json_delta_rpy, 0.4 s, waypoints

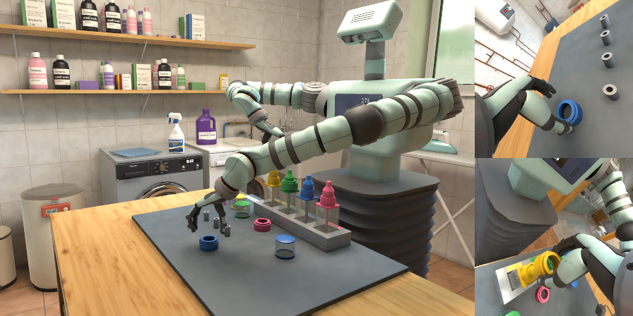R 319 -120 1077, 0 0 -100, -50 87 0, 44, tips 13 10 104, 18 67 105, 4 67 105. L 609 -13 925, 0 0 -100, -71 71 0, 65, tips 12 -1 105, 18 -78 105, 3 -78 105. Base. Camera 979 761 1284, -50 -84 -19, -86 51 0

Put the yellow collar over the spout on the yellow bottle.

{"right": {"position": {"x": 1.2, "y": 2.1, "z": -0.4}, "grip": 0.36, "thumb": {"thumb_x": 1.2, "thumb_y": 21.2, "thumb_z": -3.8}, "index": {"index_x": -0.6, "index_y": -13.9, "index_z": -2.1}, "middle": {"middle_x": 0.5, "middle_y": -8.5, "middle_z": -2.0}}, "left": {"position": {"x": -0.3, "y": 2.1, "z": 0.2}, "rotation": {"roll": 0.0, "pitch": -0.1, "yaw": -0.1}, "thumb": {"thumb_x": 0.1, "thumb_y": 0.0, "thumb_z": 0.0}, "index": {"index_x": 0.0, "index_y": -0.2, "index_z": 0.0}, "middle": {"middle_x": 0.0, "middle_y": -0.2, "middle_z": 0.0}}, "base": {"forward": -0.1, "left": -0.1, "turn_left": 0.0}}
